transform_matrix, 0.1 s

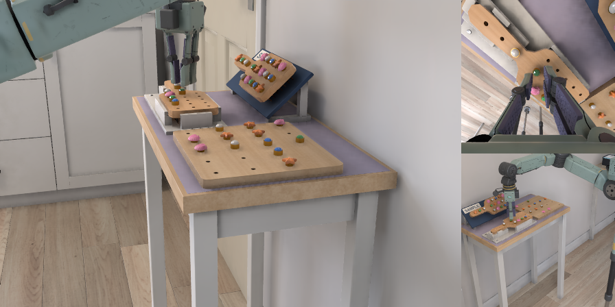R 580 433 67, 0 0 -100, 74 -67 1, 18. Camera 412 -730 317, 21 92 -34, 97 -23 0
matrix: 0.668 0.744 0.004 0.580 0.744 -0.668 -0.004 0.433 0.000 0.005 -1.000 0.067; gripper: 0.018

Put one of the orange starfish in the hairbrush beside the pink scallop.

matrix: 0.669 0.743 0.002 0.593 0.743 -0.669 -0.005 0.395 -0.002 0.004 -1.000 0.071; gripper: 0.032
